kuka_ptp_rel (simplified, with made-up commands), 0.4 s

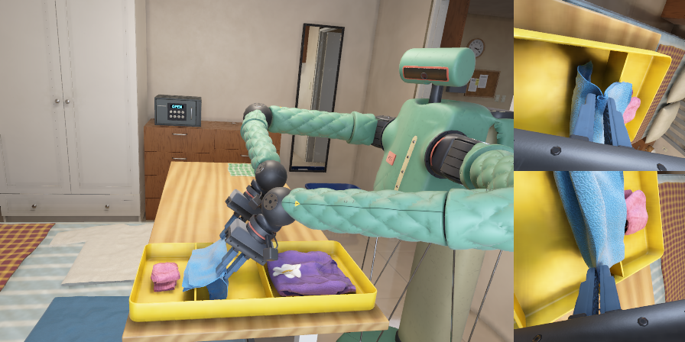R joints 94 9 -101 100 -124 76 7, 776 224 98, 57 10 -81, 82 0 58, 4. L joints 105 67 -116 116 61 -52 -31, 790 378 85, 57 -7 -82, 82 -1 57, 12. Torso joints 622. Base. Camera 862 1107 546, -17 -95 -28, -98 16 7

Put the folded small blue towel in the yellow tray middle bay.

R: PTP_REL {A1 -0.70, A2 -0.03, A3 -0.13, A4 0.76, A5 0.61, A6 0.36, A7 0.58}
R: GRIP(0.0)
L: PTP_REL {A1 0.65, A2 0.59, A3 -1.76, A4 1.15, A5 -0.01, A6 0.33, A7 0.63}
L: GRIP(6.0)
